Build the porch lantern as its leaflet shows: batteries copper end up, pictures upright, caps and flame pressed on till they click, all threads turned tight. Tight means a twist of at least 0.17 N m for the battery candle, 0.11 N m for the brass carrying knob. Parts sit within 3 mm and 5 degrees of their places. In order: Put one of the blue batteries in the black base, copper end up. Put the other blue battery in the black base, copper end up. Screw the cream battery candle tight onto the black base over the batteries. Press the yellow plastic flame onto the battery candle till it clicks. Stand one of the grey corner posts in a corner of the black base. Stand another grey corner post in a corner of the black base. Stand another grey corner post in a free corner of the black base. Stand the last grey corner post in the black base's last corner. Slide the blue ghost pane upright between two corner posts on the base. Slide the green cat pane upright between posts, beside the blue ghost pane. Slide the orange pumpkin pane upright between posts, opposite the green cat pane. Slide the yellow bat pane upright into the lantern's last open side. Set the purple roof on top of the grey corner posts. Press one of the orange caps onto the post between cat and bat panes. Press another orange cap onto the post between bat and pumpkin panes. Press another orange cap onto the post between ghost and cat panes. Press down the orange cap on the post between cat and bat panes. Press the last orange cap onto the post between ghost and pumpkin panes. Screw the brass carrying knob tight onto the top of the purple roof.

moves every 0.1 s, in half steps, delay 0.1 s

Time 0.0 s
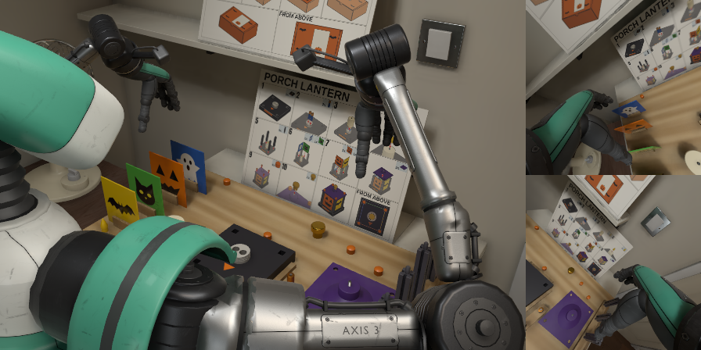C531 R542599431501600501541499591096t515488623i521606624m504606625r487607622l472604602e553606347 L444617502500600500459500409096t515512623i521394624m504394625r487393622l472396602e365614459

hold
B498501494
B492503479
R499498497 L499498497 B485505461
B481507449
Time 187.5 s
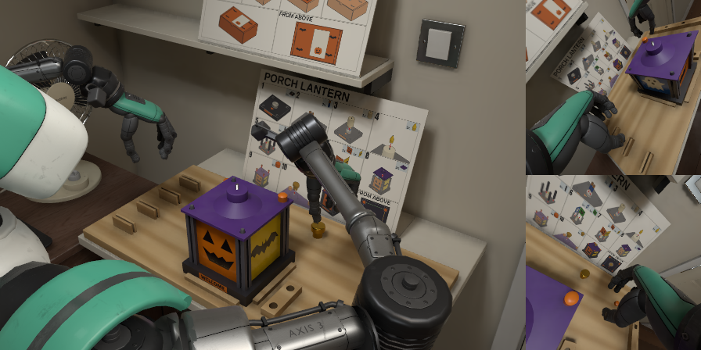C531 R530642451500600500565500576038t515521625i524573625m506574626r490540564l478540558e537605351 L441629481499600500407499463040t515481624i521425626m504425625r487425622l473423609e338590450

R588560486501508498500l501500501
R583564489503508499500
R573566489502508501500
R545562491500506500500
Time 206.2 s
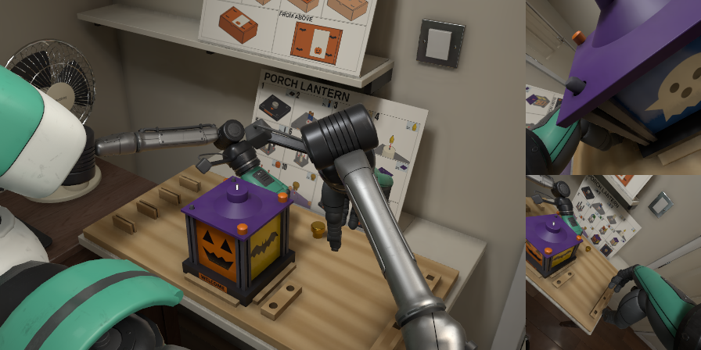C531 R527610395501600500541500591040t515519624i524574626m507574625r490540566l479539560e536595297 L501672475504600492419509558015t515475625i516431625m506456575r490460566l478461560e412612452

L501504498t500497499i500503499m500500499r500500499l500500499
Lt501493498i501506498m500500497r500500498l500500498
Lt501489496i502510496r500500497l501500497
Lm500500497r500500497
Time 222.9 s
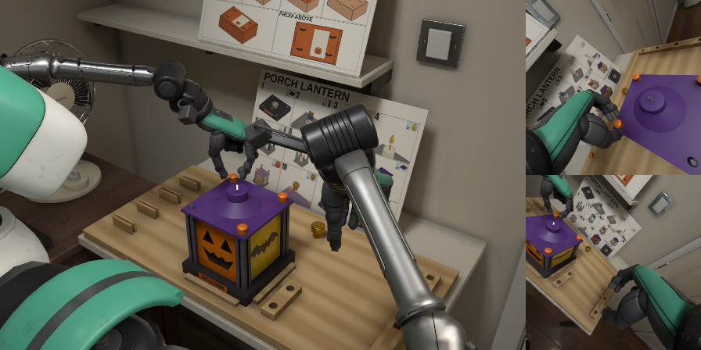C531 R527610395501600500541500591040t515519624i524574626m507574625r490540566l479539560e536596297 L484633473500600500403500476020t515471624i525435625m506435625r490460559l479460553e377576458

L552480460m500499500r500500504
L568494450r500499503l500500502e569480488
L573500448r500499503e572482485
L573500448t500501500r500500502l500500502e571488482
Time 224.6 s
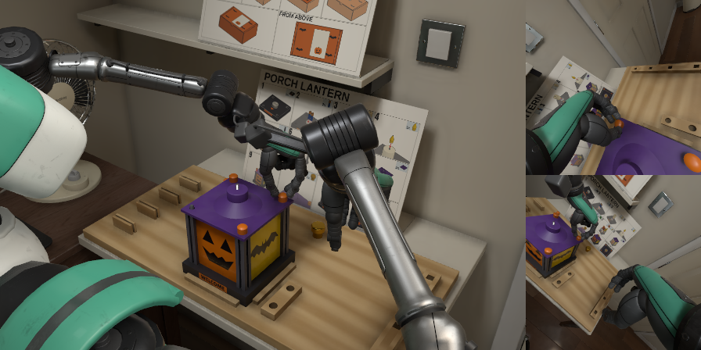C531 R527610395501600500541500591040t515519624i524574626m507574625r490540566l479539560e536595297 L508633455500600500403500476010t515466624i524441625m506441625r491460566l479461560e400572453

L500504500t500495500i500505500m500505500
L500510500t500499500i500505500m500500499
L498514499t500498499i500502500m500502499
L498520499500500500500t501491497i499503498m500504498r500500499l500499499
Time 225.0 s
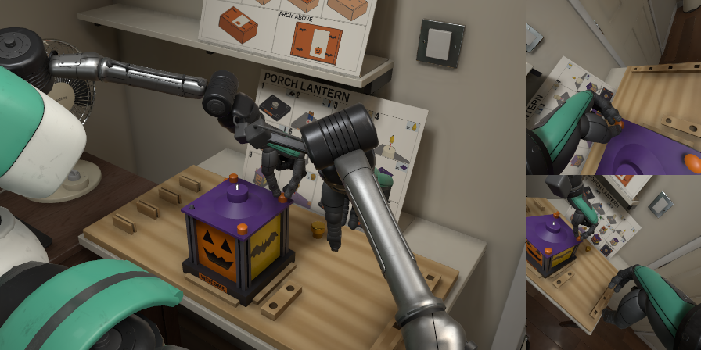C531 R527610395501600500541500591040t515519624i524574626m507574625r490540566l479539560e536595297 L508633455500600500403500476004t515464625i524446626m506443625r491460566l479461560e400572453

L498524499r499500497l500499498
L498526499m500505498l500500498
L497526501r500500497l500500498
L499526502
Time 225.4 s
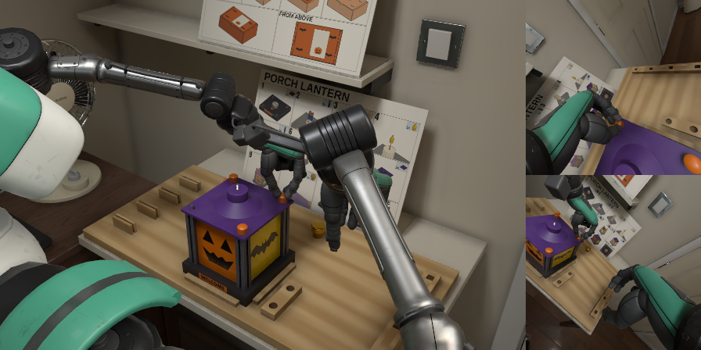C531 R526610395501600500541499591040t515519624i524574626m507574625r490540566l479539560e536595297 L508633455501600500403501476003t514463624i524445625m506442626r490460564l479461558e400573453

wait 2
L497516501t501494498i499503499m500504498l500500499
L497508501t500498500i500501500m500501500l500500499
L500502500t500501500i500499500m500499500l500500501
L500500500t500502500i500499500l500500501
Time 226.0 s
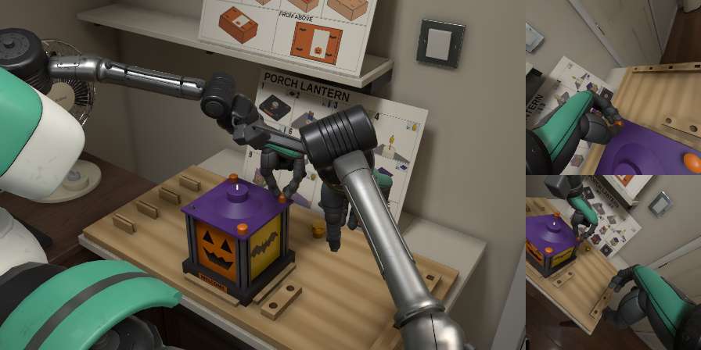C531 R527610395501600500541500591040t515519624i524574626m507574625r490540566l479539560e536596297 L508633455501600500403501476004t514463624i524445625m506442626r490460562l478461556e400573454

Lt500502500i500498500m500498500
Lt500503500i500497500m500497500
L500508500t500506500i500493500m500494500r500500501
L500514500t501507500i500491500r500500502l501500501
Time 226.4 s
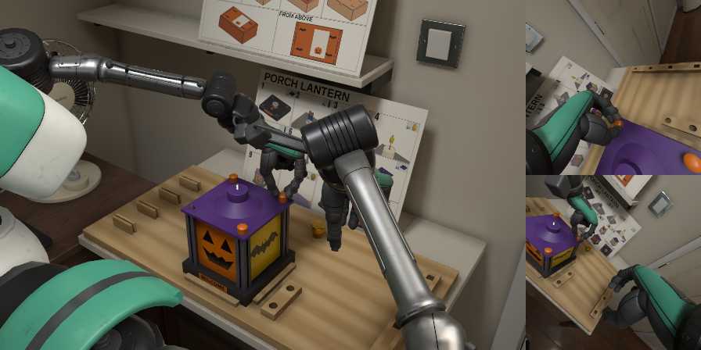C531 R527610395501600500541500591040t515519624i524574626m507574625r490540566l479539560e536596297 L508633455500600500403500476009t514466624i524442625m506439626r490460562l478461557e400573454

L500512500i500492500l501500502
Lt501502500i500497500r500500502
Li500501500r500500502l500500502
hold
Lt500497500m500504499r500500501
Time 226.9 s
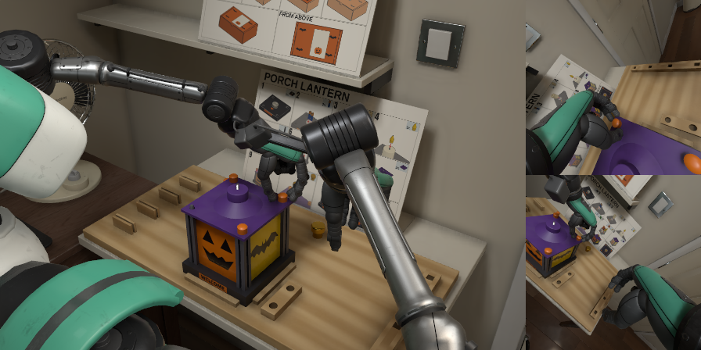C531 R527610395501600500541500591040t515519624i524574626m507574625r490540566l479539560e536595297 L508635455500600500403500476021t515471624i524435625m506435626r490460565l479461559e400573454

Lt500495500i500504500m500506499
Li500504500
Lt500496500i500504500m500505500
Lt500501500i500504500m500499500
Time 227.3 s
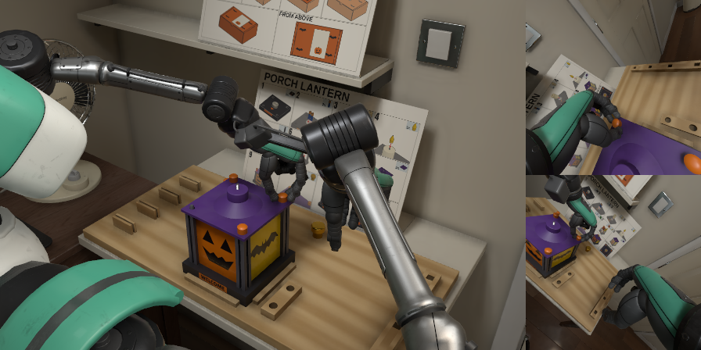C531 R527610395501600500541500591040t515519624i524574626m507574625r490540566l479539560e536595297 L508635455500600500403500476013t515468624i524439625m506440625r490460566l479461560e400573454

Li500505500
Lt500499500i500501500m500501500
Lt500492498i499501499m500504499l500500499
L498496499t501489497i499502498m500506498r500500497l500500497
L498494499t501492498i499502499m500504499l501500497
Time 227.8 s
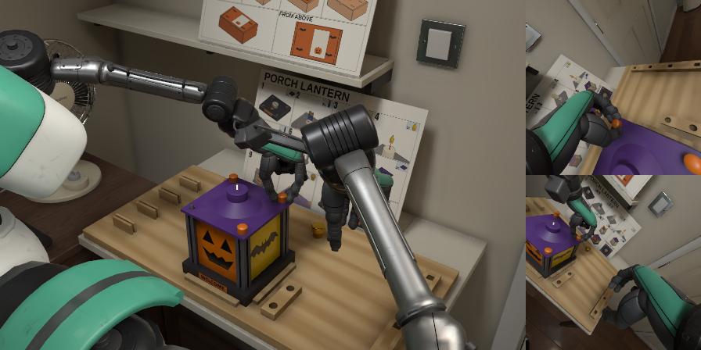C531 R527610395501600500541500591040t515519624i524574626m507574625r490540566l479539560e536595297 L508635455500600500403500476013t515469625i524441626m506440626r490460566l479461560e400573454

L500492500t501492498i499503499m500505498r500500497
Lt501491498i499504499r500500497l501499498
Lt501489497i499505499m499506497l500500498
Lt501488496i499505498m499507497r500500497l500500498
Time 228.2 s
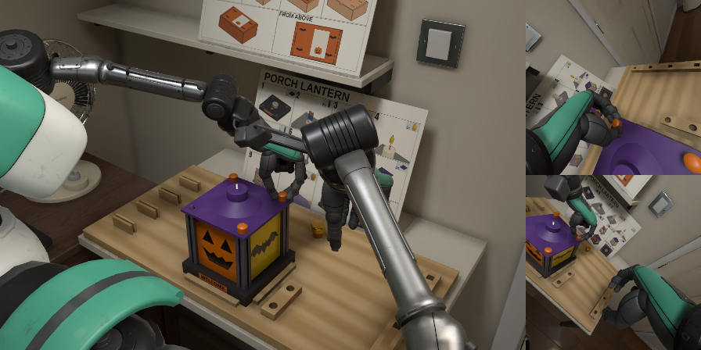C531 R527610395501600500541500591040t515519624i524574626m507574625r490540566l479539560e536595297 L508634455500600500403500476011t515467624i523440625m507440626r490460562l479460556e400573454

Lt501487496i499506498r500500497l500500498
L500498500500498500500t501486495m500507497l500499498
L500498500500486500500r499499498l500499498e506480489
L500496500500474500500l500499498
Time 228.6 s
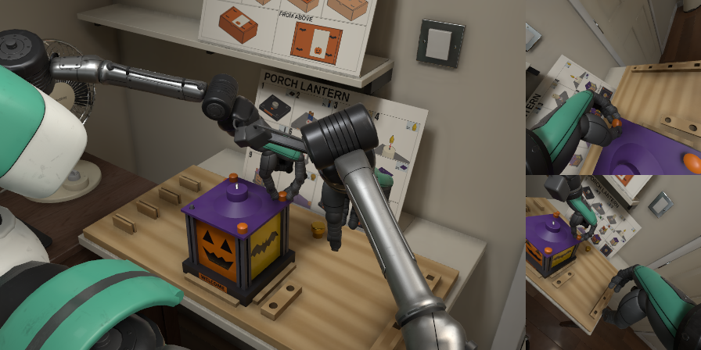C531 R527610395501600500541500591040t515519624i524574626m507574625r490540566l479539560e536595297 L508634455500600500403500476010t515466624i523441625m506441625r491460559l479460553e400573454

L501496498500466500500r500499498
L499496497500464500500
L499498497500462500500
L500498500500462500500m499508497r499498499l500499499
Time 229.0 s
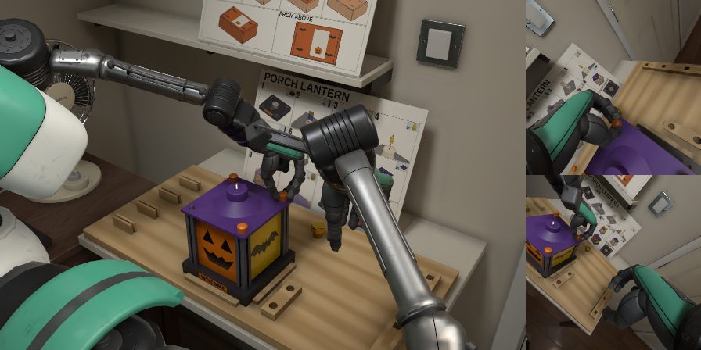C531 R527610395501600500541500591040t515519624i524574626m507574625r490540566l479539560e536596297 L508634455500600500411500455010t514466624i523441625m507441625r490459557l478459551e403568450

L500498500502466501500
L500496500502472501500
L501496498500484500500
Lt505487496m500509496e504492493
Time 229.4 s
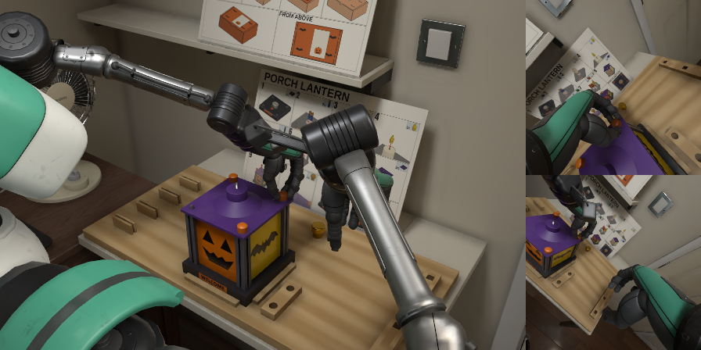C531 R527610395501600500541500591040t515519624i524574626m507574625r490540566l479539560e536596297 L508634455500600500425500434009t513466624i524441625m506440626r490457556l478458551e406564447

hold
hold
R489506513504504501500t500503500i500497500m500497500 L498500499500516500500
R478514531510510503500t500505500i500494500m500495500 L498502499500534500500
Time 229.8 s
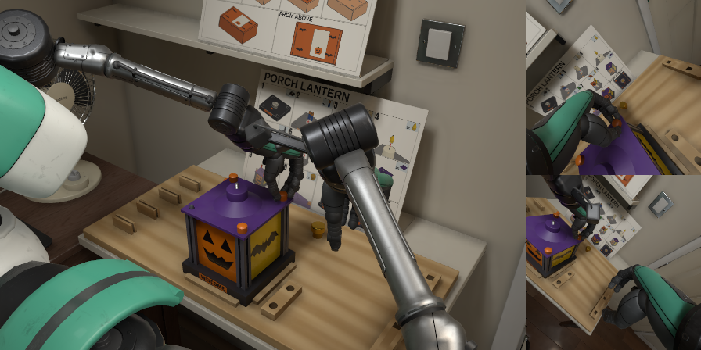C531 R527610395501600500541500591040t515519624i524574626m507574625r490540566l479539560e536596297 L508634455500600500426500432010t514466624i524441625m506441626r490457556l478458551e407563446

R463522551513518504500 L497502501500554500500
R452528565517522505500t500504500i500494500m500495500 L499502502500568500500
R446530571519524506500t500504500i500494500m500495500 L499502502500574500500t500486496i499507498m500506497e475552534
R446530571522524505500i500494500m500495500 L499500502500576500500
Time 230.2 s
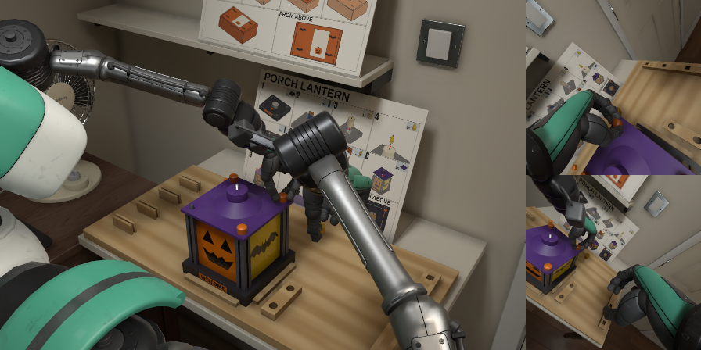C531 R520614405498600509551493586029t515524624i524568626m507569625r490540566l479539560e539596305 L508635455500600500407500463009t517466624i524441625m506442625r490457556l478458551e402570452

R446532571522524505500t500504500i500494500m500495500 L500498500500578500500
R446534571522524505500t500504500i500494500m500495500 L499500502498578499500
R448532572521524507500t500504500i500494500m500495500e503514595 L500500500498570499500t496487496m500504498
R448532572521524507500t500504500i500494500m500495500 L498500499501554498500e523532499
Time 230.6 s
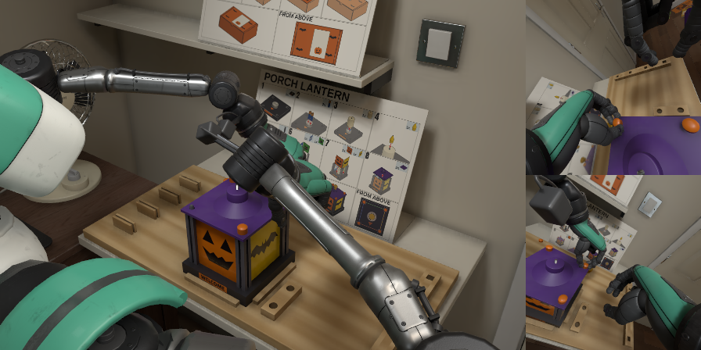C531 R509621421497597525565483574018t515529624i524560626m507562625r490540566l479539560e542599322 L508635455499600500402499518008t520465624i524440626m506443624r490457556l478458551e401584457

R446532571520524504500t500504500i500494500m500495500 L499500497501532498500t493488496i498509497
R448530565520524504500t500504500i500494499m500495500
R462534547513518504500t500505500m500495500
R480532525508510502500t500505500m500495500
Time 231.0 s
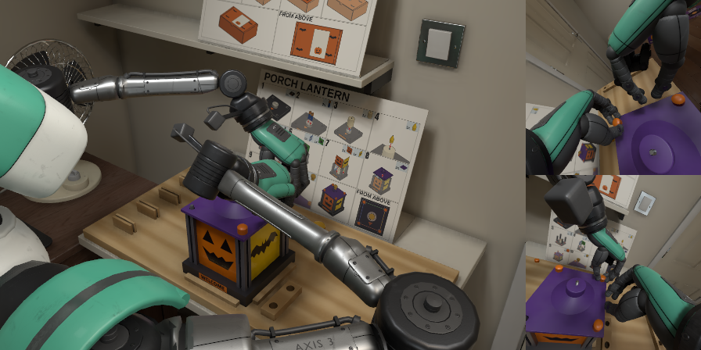C531 R498628437498592539578477558006t515534624i524553626m507556625r490541566l479539560e539603344 L508635455500600500410501543009t519465624i524440626m506443625r490457556l478458551e405588456

R491520510t500505500i500499500m500496500
R497506501t500505500
Rt500505500 Lt495488496i499508497
Rt500502499i499499500m499498499
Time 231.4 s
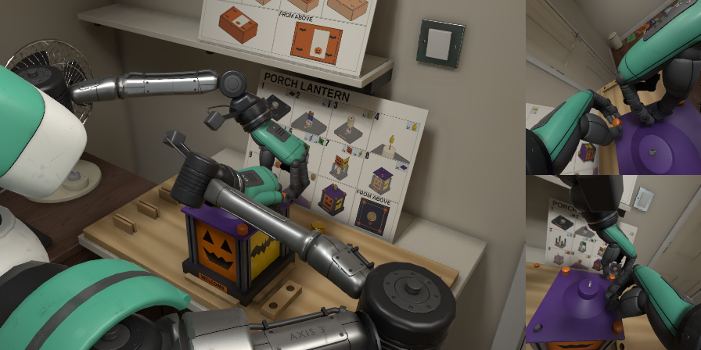C531 R495632441499591542581476554000t515539624i524551625m507551626r490541566l479539560e537605349 L508635455500600500409500543009t517465624i524440625m506442625r490457556l478458551e405588456

R500500500502500501500t500507497i499496499m499496498r500500498l500500498
R501504498t501512495i498493497m499494496r500500497l501500497 L500498500
R501510496t500504499i499498499m500498499r500500497
R501514498r500500497l501500497 L500498500
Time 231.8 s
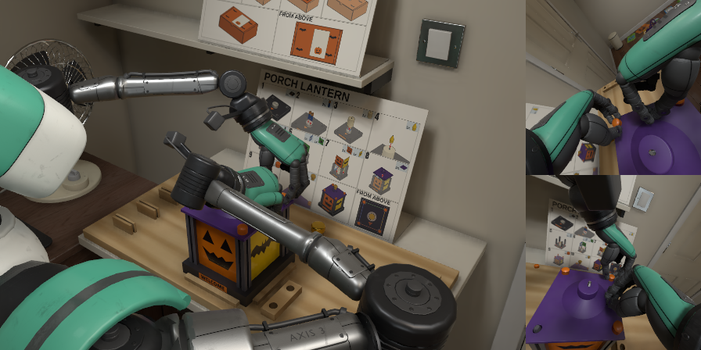C531 R495632441499590543581476554000t515542624i524549625m506549625r490541565l479539558e538606349 L508635455500600500409500542009t515465624i524441625m506442625r490457556l478458551e405588456

R500512500r500500497
R500512500
R500516500r500501498l500501499 Lt497492497i499504499m500504498
Rt501506498i500497499m500498500r500501499 L500496500
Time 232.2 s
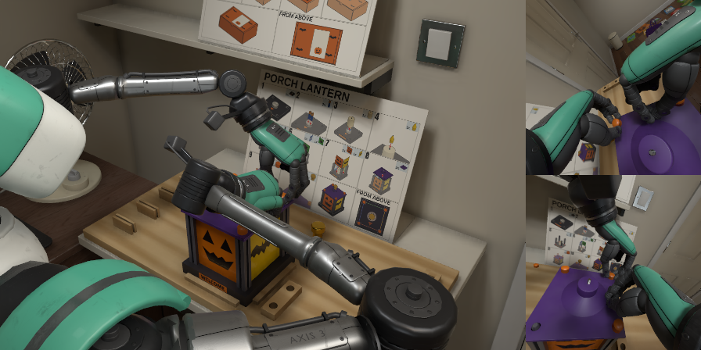C531 R495634440499590544581475553000t515541624i523550625m506549624r490540561l479540555e538606348 L508635455500600500409500542009t514466624i524441625m506441625r490457556l478458551e405588456

Rt501511496i499494498m500496498 Lt498490497m500506498
R500516500t502514495i498493498m499494498r499501498l500501498 L502494501t499489496i498506498
Rr499501497 L502492501t500487496m500507497
Rt501512495l500501498 L500492500
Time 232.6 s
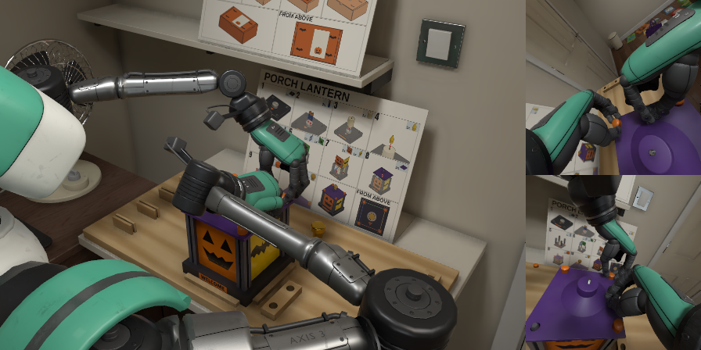C531 R495634440499590544581475553000t515543624i524550625m506549623r490541560l479541554e538606348 L508635455500600500409500543010t514466624i524441625m506441625r490457556l478458551e405588456

Ri498493497r500501498l500500498 L499490502
Rr500501498
Ri499494497l500500499
Rr500501499
